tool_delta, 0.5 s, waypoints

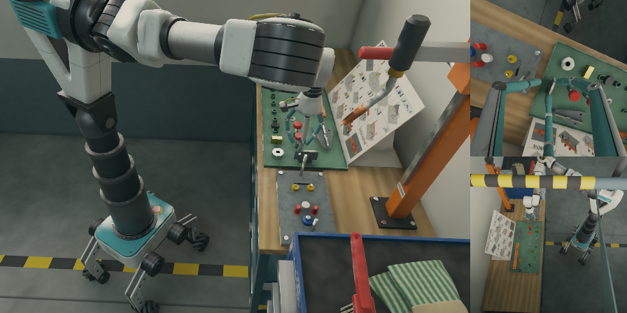R 223 698 724, 1 100 1, 18 -1 98, 38, tips 0 -25 199, 21 13 200, -22 13 199. Base. Camera 1583, 1 72 69, 100 -2 0

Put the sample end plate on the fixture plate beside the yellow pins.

R469529529501501483501t500501500i500500500m500500500 B500500500
